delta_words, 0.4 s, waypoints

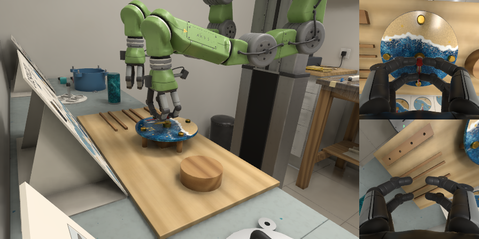R -152 212 883, 0 100 0, 6 0 -100, 23, tips 19 -19 130, 18 19 131, -18 20 131, -18 -19 131. L -34 249 677, 8 100 4, 55 -1 -83, 9, tips 19 13 130, 18 -12 130, -18 -7 130, -18 7 130. Base. Camera 340, 2 35 94, 100 -6 0

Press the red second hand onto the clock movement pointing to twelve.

R right 0 tipaway 0 open 1t500500500i500501500m500500500r500499500 L down 10 tipaway 0 close 9t500487492i500520487m500517488r500482487 B500500500
